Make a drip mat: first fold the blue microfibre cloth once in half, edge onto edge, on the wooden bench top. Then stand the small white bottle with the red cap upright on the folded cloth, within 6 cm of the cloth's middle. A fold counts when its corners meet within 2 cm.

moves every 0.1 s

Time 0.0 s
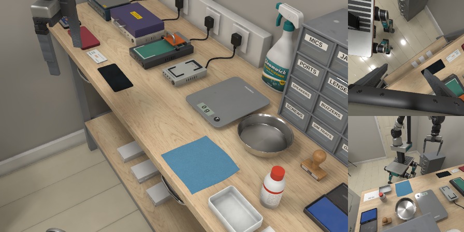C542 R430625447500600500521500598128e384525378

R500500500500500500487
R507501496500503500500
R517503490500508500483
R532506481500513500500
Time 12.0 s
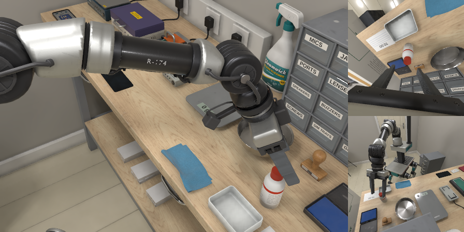C542 R562639367550587499502500600077e441564351

hold
hold
R501508500
R501517500
R501530500
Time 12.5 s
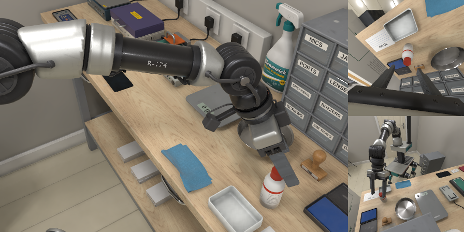C542 R562641367550587499502500600077e442565351

R501538500500500500493
R501542500
R501541500500500500492
R500536500
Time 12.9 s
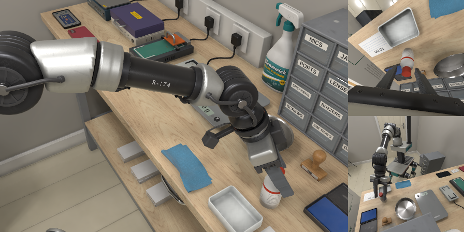C542 R563654367550587499502500600062e443570352

R500528500
R500517500
R500509500
hold
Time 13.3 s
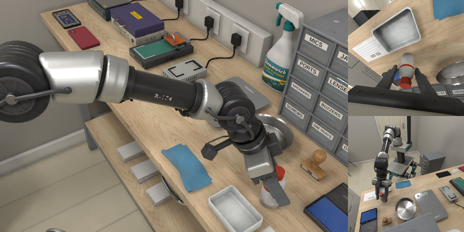C542 R563661367550587499502500600062e444574352

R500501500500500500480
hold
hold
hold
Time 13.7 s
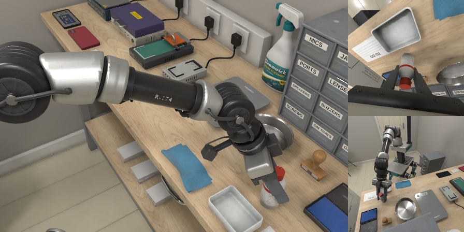C542 R563661367550587499502500600045e444574352

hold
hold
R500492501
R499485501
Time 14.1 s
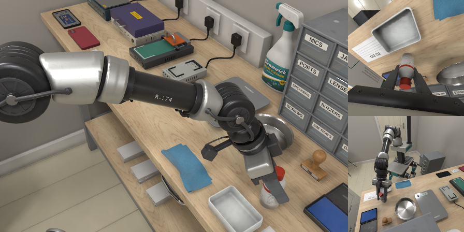C542 R563661367550587499502500600045e444574352

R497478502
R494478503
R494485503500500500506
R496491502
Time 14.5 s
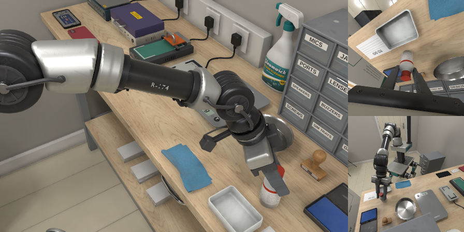C542 R562655367550587499502500600046e443569352

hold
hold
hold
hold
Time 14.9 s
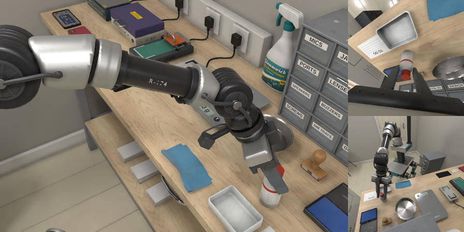C542 R561653368550587499502500600046e442567352

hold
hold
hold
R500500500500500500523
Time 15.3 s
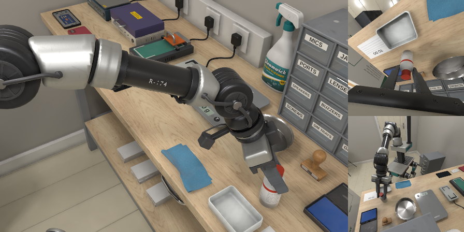C542 R561653368550587499502500600045e442567352

hold
hold
hold
R502504500
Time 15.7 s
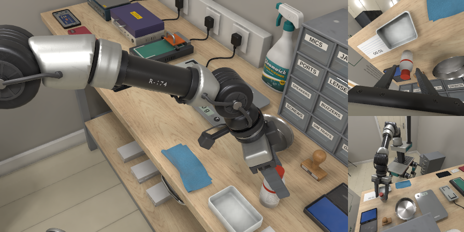C542 R561653368550587499502500600068e442567352

R505512499
R506519499500500500494
R505522499
R503518500
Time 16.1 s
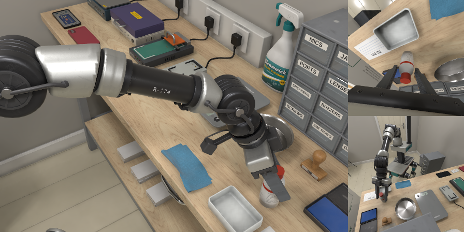C542 R562658368550587499502500600062e444572352

R501511500
hold
hold
R500500500500500500480
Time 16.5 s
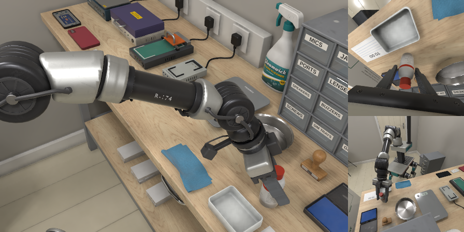C542 R563661367550587499502500600062e444574352

hold
hold
hold
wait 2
R500492500
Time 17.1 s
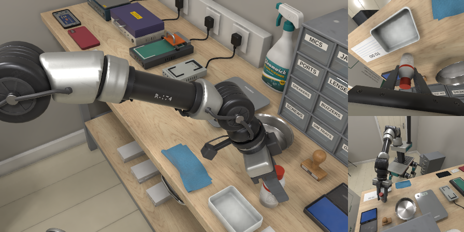C542 R563661367550587499502500600045e444574352

R499485501
R497478502
R494478504
R494484503
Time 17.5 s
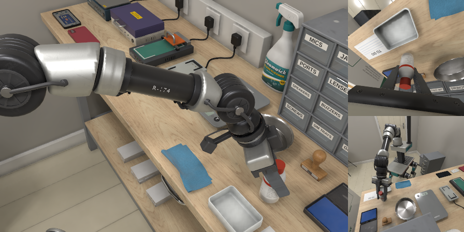C542 R562656368550586499502500600045e443570352

hold
hold
hold
hold
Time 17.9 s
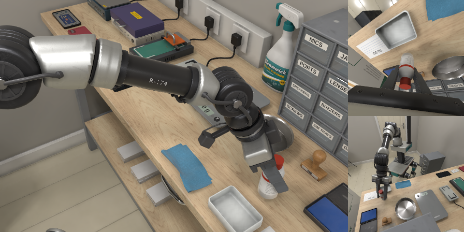C542 R561653368550587499502500600045e442568353

R492493504
R483487510
R470482518
R460482524
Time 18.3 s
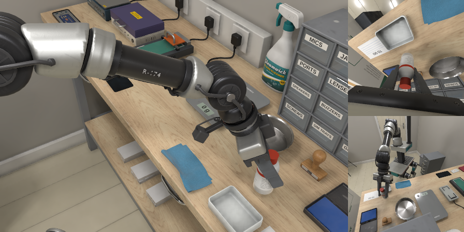C542 R557650371550586499502500600045e439561355

R452485528
R446489531
R444494532
R442500533
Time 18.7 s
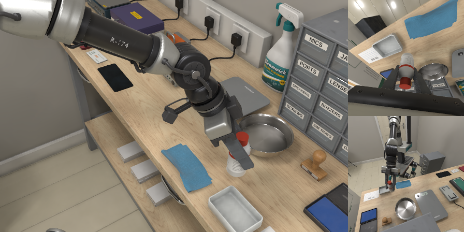C542 R543647379551586499502500600045e428547362

R443507532
R445514532
R452522528
R461528523
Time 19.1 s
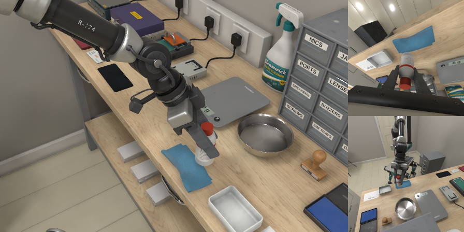C542 R524650390551586499502500600045e417540370

R473529515
R484527509
R492521504
R497515501
